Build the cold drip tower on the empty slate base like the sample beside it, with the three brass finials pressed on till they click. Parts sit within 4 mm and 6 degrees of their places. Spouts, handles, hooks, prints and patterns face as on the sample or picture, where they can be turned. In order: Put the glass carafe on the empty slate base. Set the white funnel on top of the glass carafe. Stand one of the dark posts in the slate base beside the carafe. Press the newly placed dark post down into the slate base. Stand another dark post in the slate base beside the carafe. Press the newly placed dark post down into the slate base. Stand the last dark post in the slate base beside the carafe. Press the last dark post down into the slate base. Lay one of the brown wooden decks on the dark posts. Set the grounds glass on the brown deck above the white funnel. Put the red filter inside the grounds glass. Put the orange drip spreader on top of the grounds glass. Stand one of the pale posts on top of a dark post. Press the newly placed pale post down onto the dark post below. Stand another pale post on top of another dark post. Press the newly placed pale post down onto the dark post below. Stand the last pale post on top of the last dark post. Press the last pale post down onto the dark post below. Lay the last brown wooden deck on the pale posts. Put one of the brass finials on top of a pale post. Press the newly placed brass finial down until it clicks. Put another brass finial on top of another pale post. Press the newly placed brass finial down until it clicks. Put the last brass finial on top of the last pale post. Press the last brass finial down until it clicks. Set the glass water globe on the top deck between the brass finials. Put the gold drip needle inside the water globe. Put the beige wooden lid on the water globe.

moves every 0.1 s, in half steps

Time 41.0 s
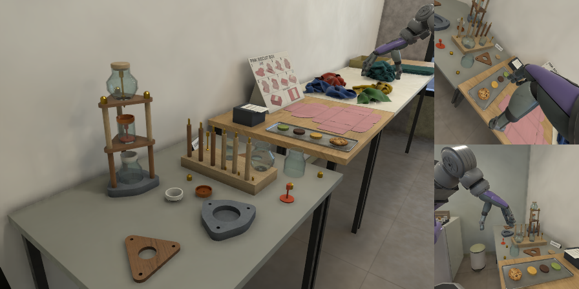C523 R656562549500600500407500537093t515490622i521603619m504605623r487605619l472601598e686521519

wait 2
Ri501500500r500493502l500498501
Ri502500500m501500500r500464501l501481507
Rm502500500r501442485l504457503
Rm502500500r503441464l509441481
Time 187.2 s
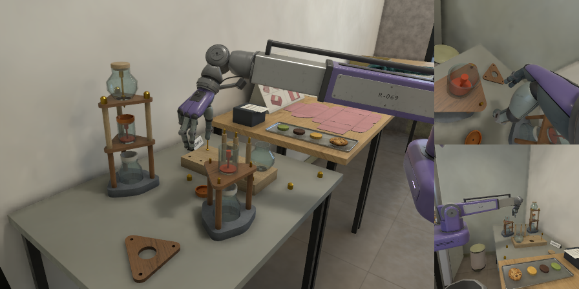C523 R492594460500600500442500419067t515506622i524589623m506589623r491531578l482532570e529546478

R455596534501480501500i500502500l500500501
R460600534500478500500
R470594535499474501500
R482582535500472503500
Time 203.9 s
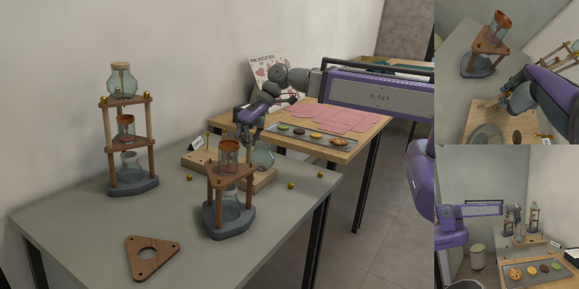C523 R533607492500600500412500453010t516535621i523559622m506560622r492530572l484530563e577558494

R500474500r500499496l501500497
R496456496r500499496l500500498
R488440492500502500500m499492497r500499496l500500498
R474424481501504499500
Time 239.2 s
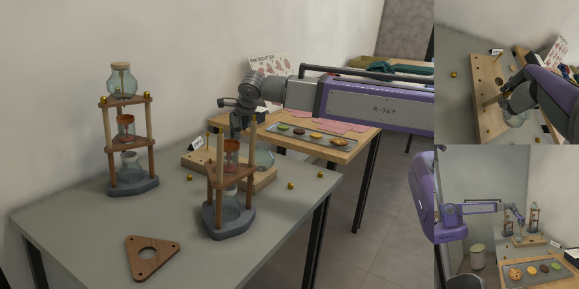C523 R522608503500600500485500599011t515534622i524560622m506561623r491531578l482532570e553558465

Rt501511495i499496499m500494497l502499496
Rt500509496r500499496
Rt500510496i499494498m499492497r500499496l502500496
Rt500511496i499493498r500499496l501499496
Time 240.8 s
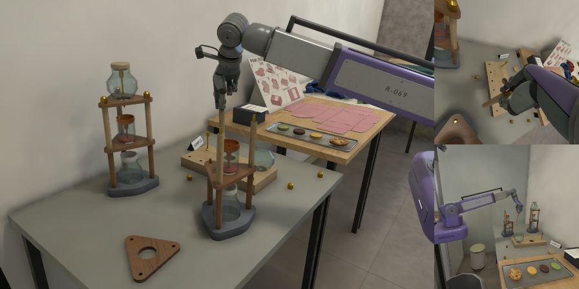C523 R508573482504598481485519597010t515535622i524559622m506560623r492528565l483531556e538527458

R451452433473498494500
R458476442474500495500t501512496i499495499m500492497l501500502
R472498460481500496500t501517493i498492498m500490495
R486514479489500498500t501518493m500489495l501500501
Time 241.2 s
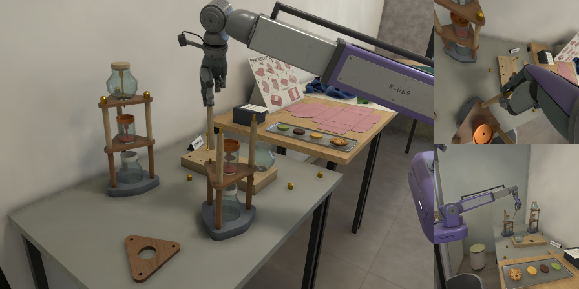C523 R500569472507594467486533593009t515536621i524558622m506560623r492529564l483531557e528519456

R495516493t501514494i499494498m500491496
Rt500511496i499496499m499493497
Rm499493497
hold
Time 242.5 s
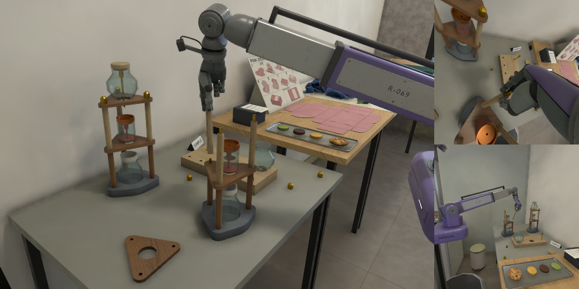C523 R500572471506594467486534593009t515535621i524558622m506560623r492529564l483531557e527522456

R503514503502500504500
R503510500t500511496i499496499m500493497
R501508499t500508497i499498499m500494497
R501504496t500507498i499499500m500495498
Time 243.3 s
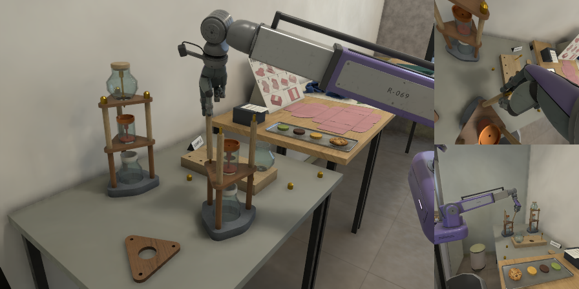C523 R500575470505594468486533593010t515534622i524558622m506560623r492529566l483531558e528525454

R505494483510500501500
R506492476519500504500
R507492466527500506500
R510494460533500506500
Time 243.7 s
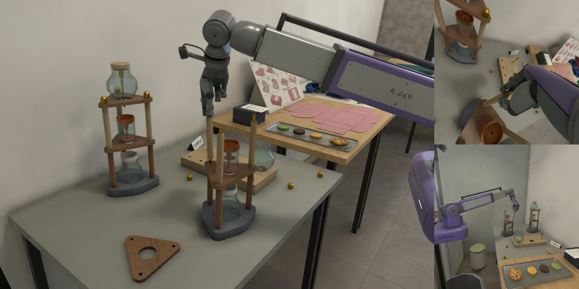C523 R500574465503598479485521597010t515534622i524558622m506560623r492529567l483531559e531525445

R508496459533500506500
R507498466527500503500
R506500473523500502500
R504504484514500502500
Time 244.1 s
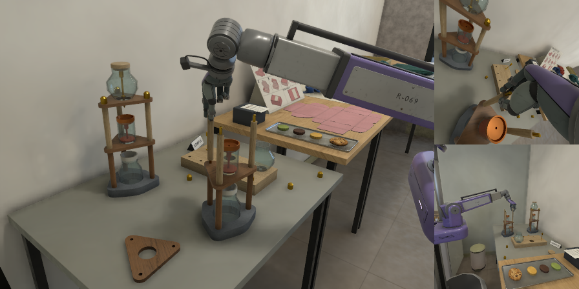C523 R501573459500600499485501599010t515535622i524558622m506560623r492529567l483531559e533529430

R503506497
R502506507m500495498r500500498
Rt501509497i499497499m500494498r500500497l501500500
R502506507t501510497l500500499
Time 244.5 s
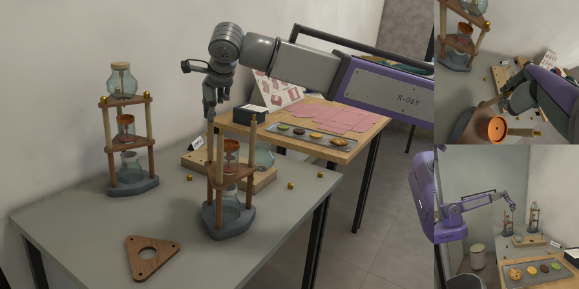C523 R501574459499600502485498599010t515535622i524558622m507560622r492529566l483531558e534530429

Rm499494498r500500497
R502504504t501514495i499495499m499492497
Rt502517493i499493498m499490496l501500500
Rt502518493i498492498m500489496r500500498
Rt502516494m500490496
Rt501515494i499494498
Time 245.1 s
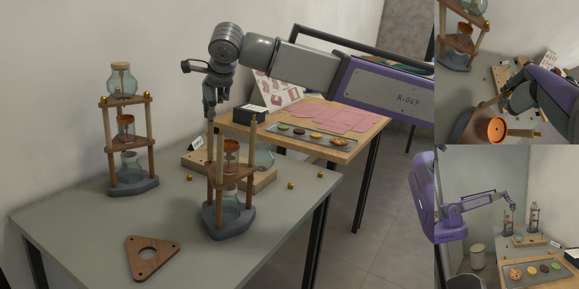C523 R501574459499600502485498599008t515535621i523558622m506560623r492529564l483531557e534530429

Rt501512496i499496499m499492497
R503500503t501511496i499497499m499493497
Rt500506499i499498500m500497499r500500499
Rt500501500i500499500m501500500r500500501
Rt500500499i500501500r499500500
Rt500500499m500501500r500500499
Rt500500499i500501500r500500499
Rt500499500i500501500m500501500
Rt500495500i500505501m500505500r500500501l500500501
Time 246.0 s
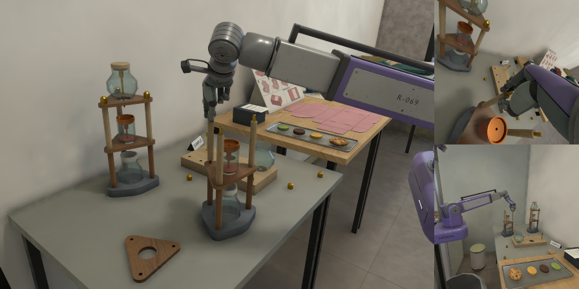C523 R502574459500600502485498599013t515533621i524560622m506562623r492529565l483531557e534530429

Rt500494501i500507501m500507500r500500503l500500502
Rm500504500r499501509l500500508
Rt500499500i500503500l500500506
Rr499501506l500501508
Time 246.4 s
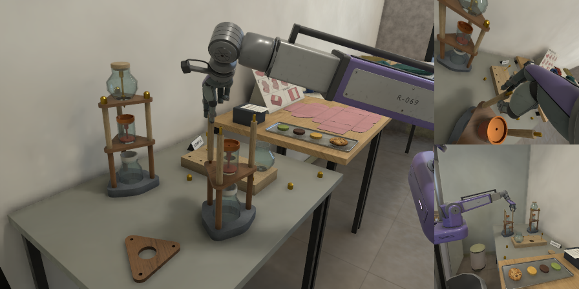C523 R502574459500600502485498599024t515528622i524566623m506567623r492529572l483531563e534530429

Rr500502504l500501506
Rr500501503l500501506
Rr500501502l500501502
Rl500501502
R501496501t500499501i500502500m500501500
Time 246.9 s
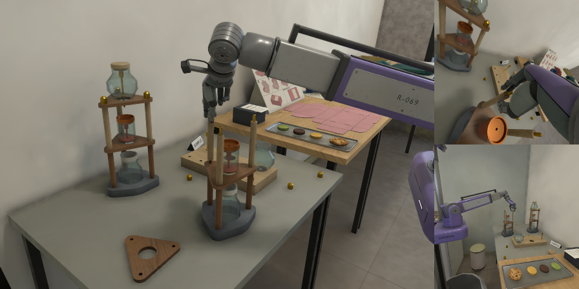C523 R501574459500600502485498599024t515528622i524567623m506567623r492531578l482532569e534530429

R501486501t500495501i500505500m500504500l500500502
R501472501t500492500i500508500m500508500
R503454500t500491500i500508500m500508500
R506446497m500506500
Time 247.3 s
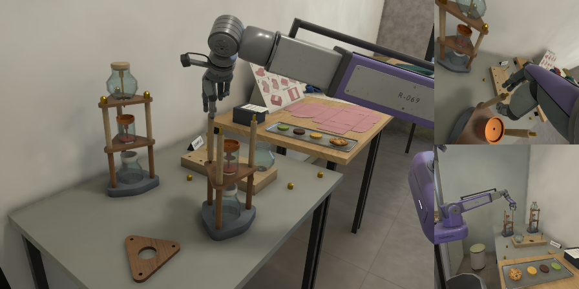C523 R501569459500600502485498599038t515521622i524574624m506574623r491531578l482532570e534526429

R512458487
R520478475499502499500
R521492471
R519498474
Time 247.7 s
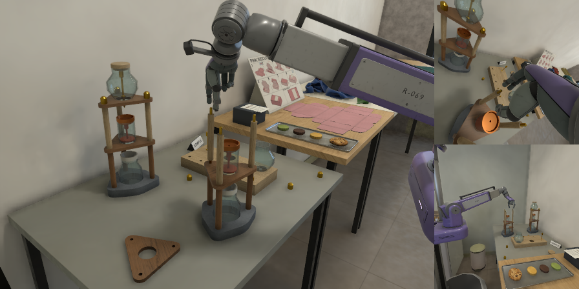C523 R504564455500600501486499599044t515518622i524577624m506577623r491531578l482532570e536522426

R511500485497500500500
hold
R503506503
R501514501
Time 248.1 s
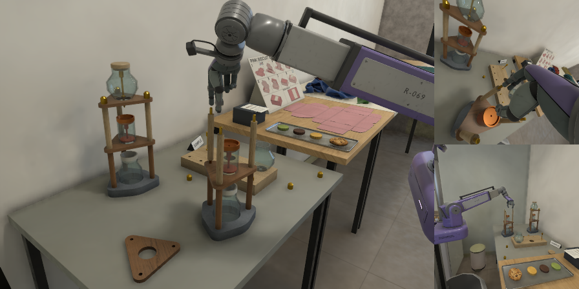C523 R505564453500600500486500599044t515518622i524577624m506577623r491531578l482532570e537522424

R501520501
R501520501
R501526501i500501499
R500530503
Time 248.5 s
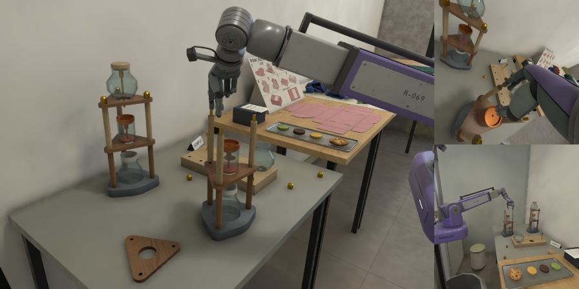C523 R505567453500600501486499599044t515518622i523576623m506577623r491531578l482532570e537525424

R500530503
R503526503
R501522501
hold
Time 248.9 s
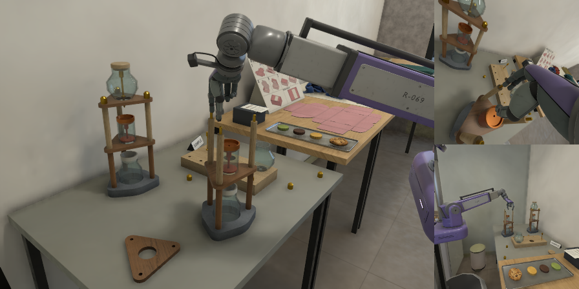C523 R506569453499600502486498599044t515518622i523576622m506577623r491531578l482532570e538527424

hold
R500508500
R500494500i501502501
R499478501
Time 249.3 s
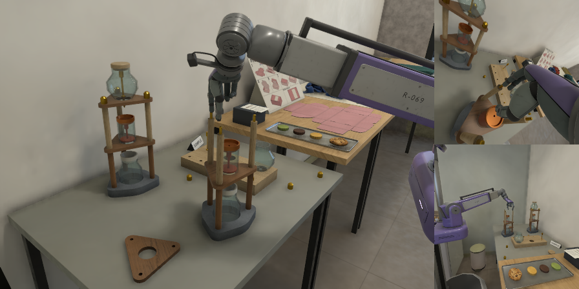C523 R505569453499600501486498599045t515518622i524577623m506577623r491531578l482532570e537526424

R497462497
R485466484i500499500
R468486467500500500500
R450516454501504501500
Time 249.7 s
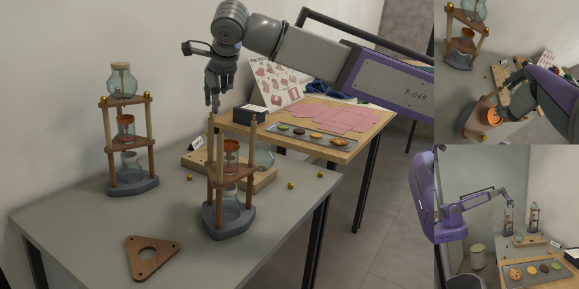C523 R502564449500600500486500599045t515518622i524578623m506577623r491531578l482532570e534522422

R441542446501510501500
R443568447500512500500
R446584453500514500500
R452594458500514500500
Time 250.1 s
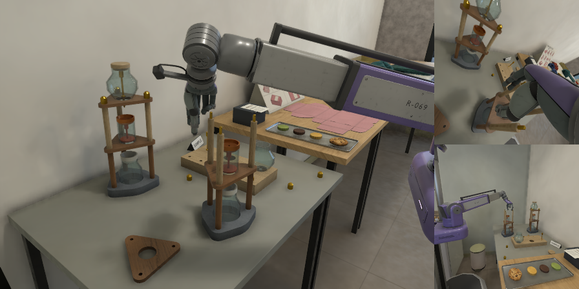C523 R490576439500600501494499600045t515518622i524577623m506577623r491531578l482532570e520531412

R453598462500514500500
R456600465500512500500
R459600468500514500500
R461602469500514500500
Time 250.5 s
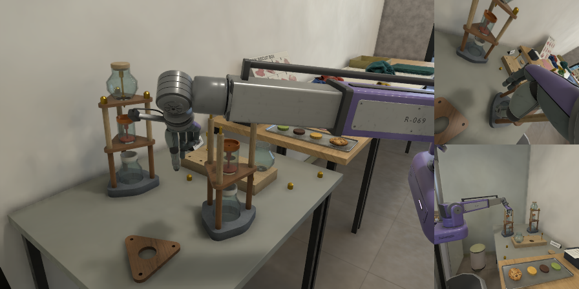C523 R481597432501600502503498600045t515518622i524577623m506577623r491531578l482532570e508549405

R462602470499514501500
R463602472499512501500
R465602473500512500500
R464604475500512500500
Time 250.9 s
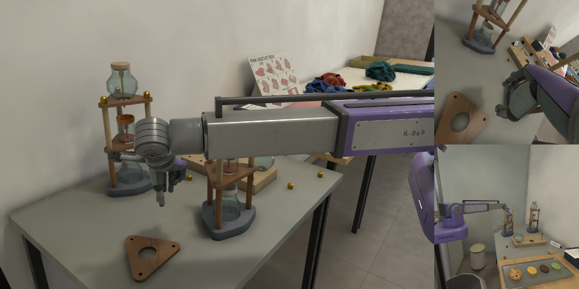C523 R473618426501600502513498599045t515518622i524577623m506577623r491531578l482532570e497567400

R468602476501514501500
R472590480499512501500
R480576484499510501500
R488554492
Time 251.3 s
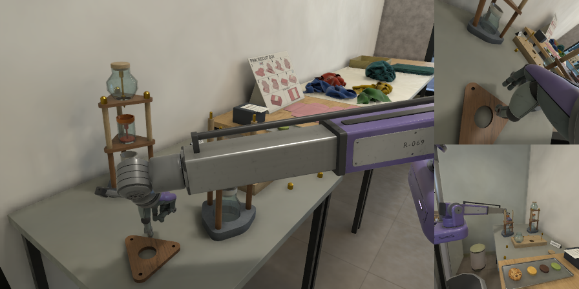C523 R466637421501600502521498598045t515518622i524577623m506577623r491531578l482532570e489583396

R497536497
R500516500
hold
hold
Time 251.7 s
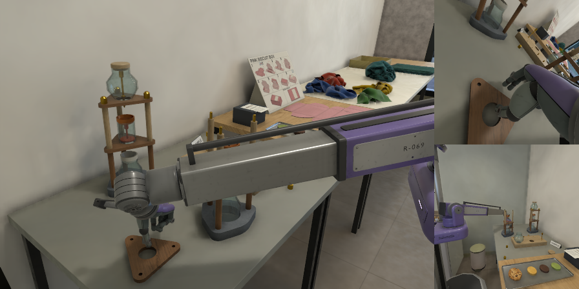C523 R466642421501600502522498598045t515518622i524577623m506577623r491531578l482532570e488588395

hold
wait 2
R503504503
R503512503
R501520501
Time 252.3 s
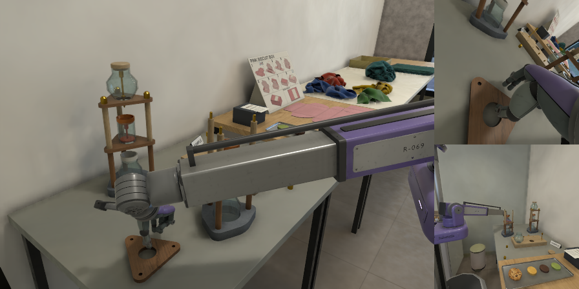C523 R466644421501600502522498598045t515518622i524577623m506577623r491531578l482532570e488589396

R501520501
R501520501
R501516501
R501510501
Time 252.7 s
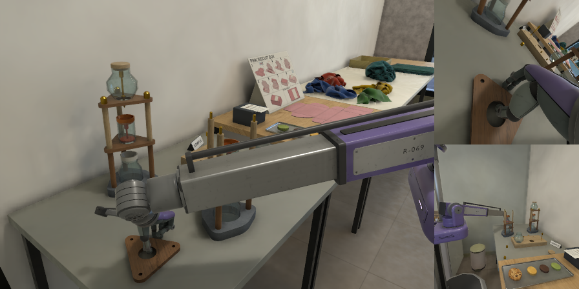C523 R466647421500600502522498598044t514518622i524577623m506577623r491531578l482532570e488593396

hold
Rt501500500
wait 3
R501502501t501501500i499498500m500498500
Rt500504500i499494500m500494500
hold
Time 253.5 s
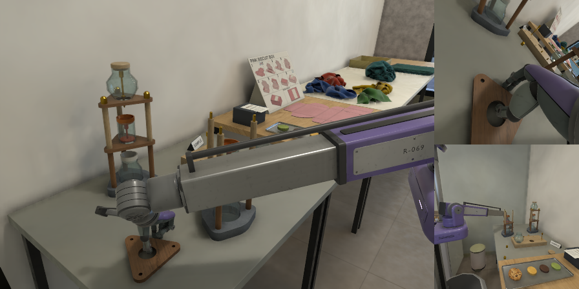C523 R466647421500600501522499598042t515518622i523575623m506575623r491531578l482532570e488593396

Ri500494500m500494500
Rt501504500i500494500m500494500
Ri500494500m500494500
Rt501505500i500494500m500494500
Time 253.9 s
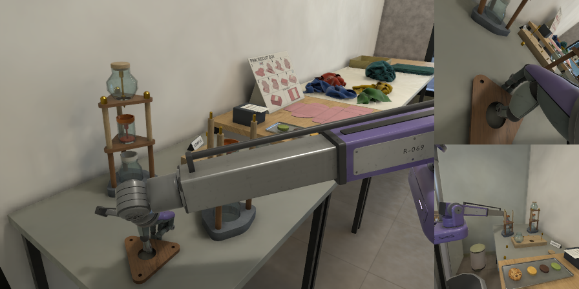C523 R466647421500600501522499598033t515519622i523567623m506567623r491531578l482532570e488593396

Rt500505500i500494499m500494499
Rt500502500i500494499m500494500
Rt501505499i500498499m500498499
Rt501511498i500496499m500497498r500499497l501500498
Rt502517496i499494499m499495497r500499496l501499496
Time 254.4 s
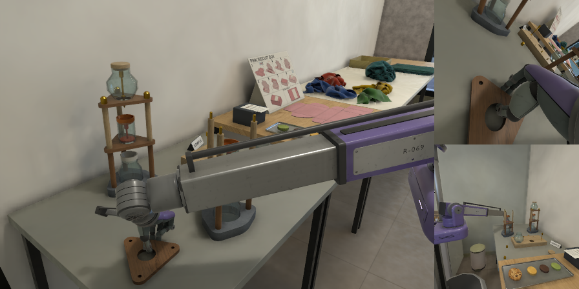C523 R466647421500600501522499598029t515520622i524563623m507563623r492531578l482532570e488593396

Rm499494497r500499496l502499496
Ri499493499m499493498r500499496l502499496
Rr500499496l502500496
Rr500499496l501499496
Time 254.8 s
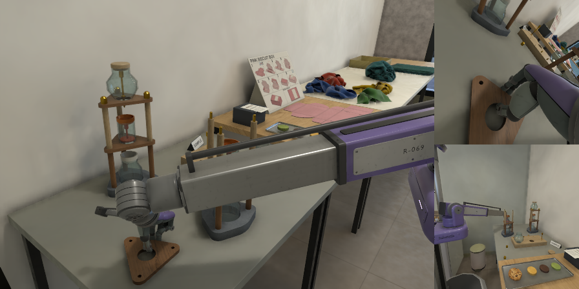C523 R466647421500600502522498598027t515521621i524563623m506563623r492530573l484531564e488593396

Ri499493498r500499496l501499496
Rr500499496l500500497
Rm500493497r500499496
Rr500499496l500501498
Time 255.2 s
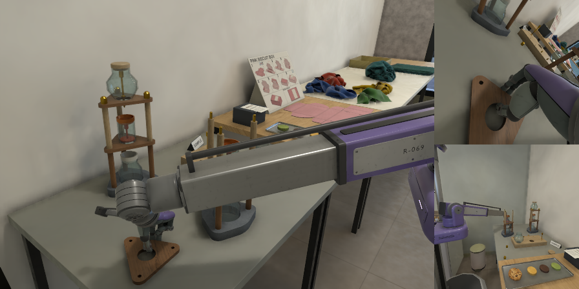C523 R466647421500600502522498598027t515521622i524563623m506563623r492529568l483530559e488593396

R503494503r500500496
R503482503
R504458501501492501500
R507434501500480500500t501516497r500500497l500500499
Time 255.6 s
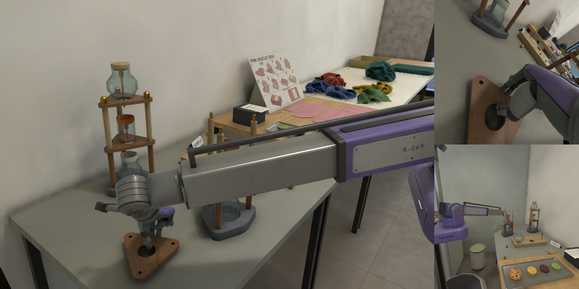C523 R466643421500600502518498598027t515521622i524563623m506563623r492529566l483531558e488590396

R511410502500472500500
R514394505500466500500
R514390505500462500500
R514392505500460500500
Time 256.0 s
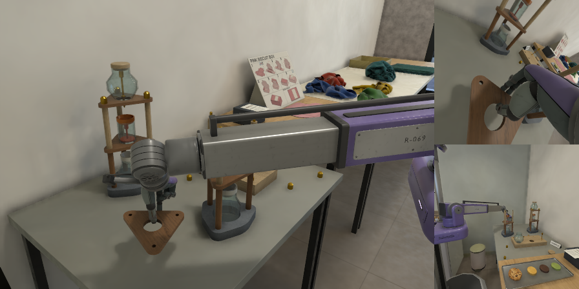C523 R468622422500600502494498600022t515524622i524561622m506561622r492528564l483531556e497573397

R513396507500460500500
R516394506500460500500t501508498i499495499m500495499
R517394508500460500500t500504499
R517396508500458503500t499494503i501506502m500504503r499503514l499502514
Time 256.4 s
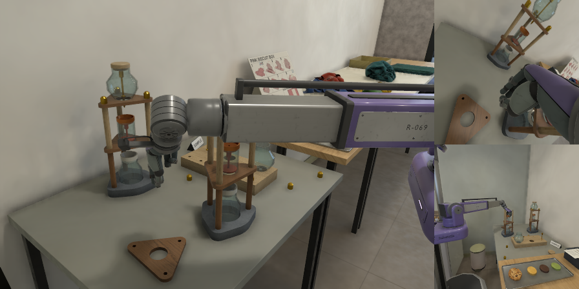C523 R471601423500600502466498594002t516538619i522554621m506554620r492529565l483531557e507555400

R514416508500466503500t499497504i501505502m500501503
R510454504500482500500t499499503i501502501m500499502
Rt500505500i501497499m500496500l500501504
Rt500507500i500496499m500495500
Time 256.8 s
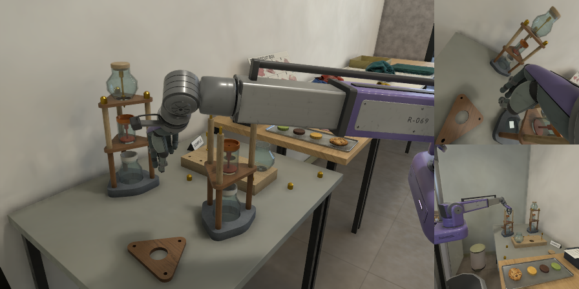C523 R472593424500600502455498589004t515537622i524557622m506554623r491532578l482532570e513546402

R501498501t500501500i500501500m500501500
R501506501t500495500i500506501m500509500
R500518500500502500500t500491500i500509502m500513500
R499542499500504500500t500489500i500510501m500513500
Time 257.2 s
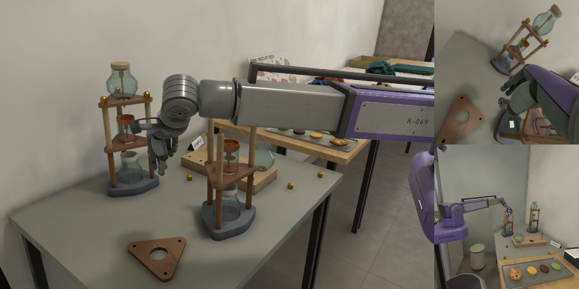C523 R472596423500600502456498590016t515532622i524564623m506563623r491532579l482532570e513547402

R498566496500508500500t500489500i500511500m500512500
R497580494500510500500t500489500i500511500m500511500
R494584495499510501500t500491500i500509499m500508500
R494576495499510501500i500505499m500505500
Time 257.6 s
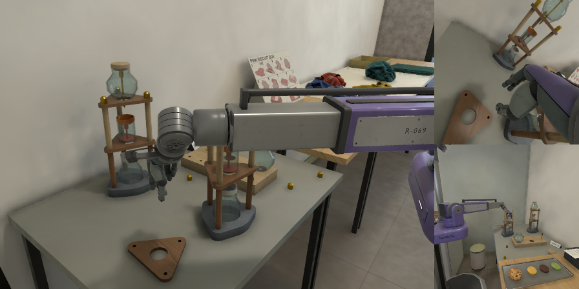C523 R470612422499600502462498593042t515520622i524576624m506576623r491532579l482532570e510560400

R496570496499512501500
R497574497500516500500
R496590496500520500500
R497594494500522500500
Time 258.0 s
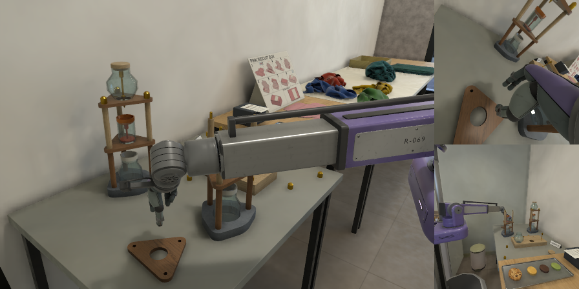C523 R469629421500600502473498596044t515518622i524577623m506577623r491532579l482532570e506574398

R497584494500520500500
R499564499500514500500
R500544500
R501522501
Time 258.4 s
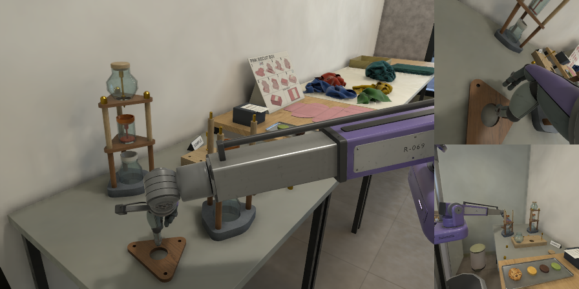C523 R469641421500600502481498598044t515518622i524577623m506577623r491532579l482532570e503586397

hold
hold
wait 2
R503504500
R503512500500502500500
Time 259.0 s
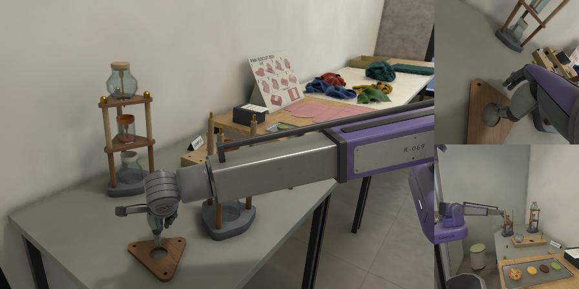C523 R469642421500600502481498598044t515518622i524577623m506577623r491532579l482532570e503588397

R501520499
R500522500
R501522501
R501516501
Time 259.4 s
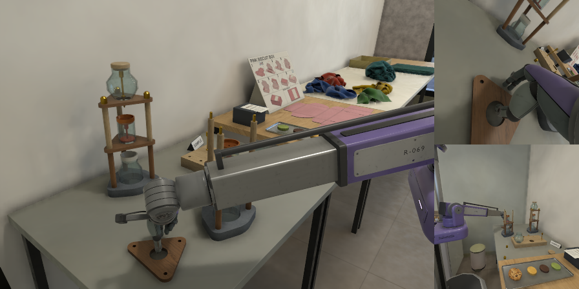C523 R469647420500600502482498598044t515518622i524577623m506577623r491532579l482532570e502592396

R501508501
hold
hold
R501502501501500501500
Rt500502500i500498500m500498500
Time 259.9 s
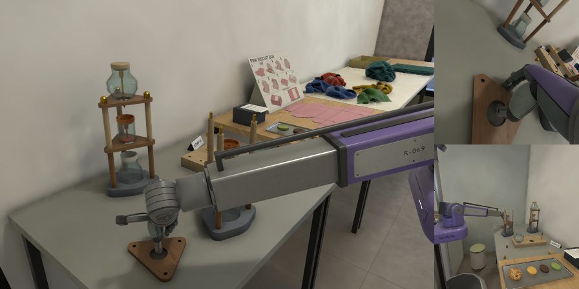C523 R469647420500600502482498598044t515518622i524577623m506577623r491532579l482532570e502592396

Rt500505500i500495500m500495500
Rm500495500
Ri500495500m500495500
Ri500496500m500495500
